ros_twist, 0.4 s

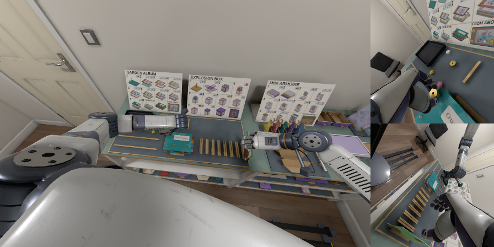R 469 -189 222, 35 7 -93, -25 97 -2, 60, tips 15 9 125, 21 84 125, 4 84 125, -12 85 122, -27 87 109. L 461 277 80, 0 0 -100, -6 -100 0, 18, tips 15 -31 124, 23 -63 126, 6 -65 125, -10 -42 56, -22 -42 51. Base. Head 21 55. Camera 117 26 771, 54 20 -82, 36 -93 0

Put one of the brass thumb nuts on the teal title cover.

right_twist: {linear: {x: 0.000, y: 0.000, z: 0.000}, angular: {x: 0.00, y: 0.00, z: 0.00}}
right_gripper: {position: 0.059}
right_thumb: {thumb_x: 0.000, thumb_y: 0.000, thumb_z: 0.000}
right_index: {index_x: 0.000, index_y: 0.000, index_z: 0.000}
right_middle: {middle_x: 0.000, middle_y: 0.000, middle_z: 0.000}
right_ring: {ring_x: 0.000, ring_y: 0.000, ring_z: 0.000}
right_little: {little_x: 0.000, little_y: 0.000, little_z: 0.000}
left_twist: {linear: {x: 0.006, y: -0.007, z: -0.017}, angular: {x: 0.00, y: 0.00, z: 0.00}}
left_gripper: {position: 0.003}
left_thumb: {thumb_x: 0.000, thumb_y: 0.000, thumb_z: 0.000}
left_index: {index_x: 0.000, index_y: 0.000, index_z: 0.000}
left_middle: {middle_x: 0.000, middle_y: 0.000, middle_z: 0.000}
left_ring: {ring_x: 0.000, ring_y: 0.000, ring_z: 0.000}
left_little: {little_x: 0.000, little_y: 0.000, little_z: 0.000}
cmd_vel: {linear: {x: 0.000, y: 0.000}, angular: {z: 0.000}}
head: {pan: 0.00, tilt: 0.00}
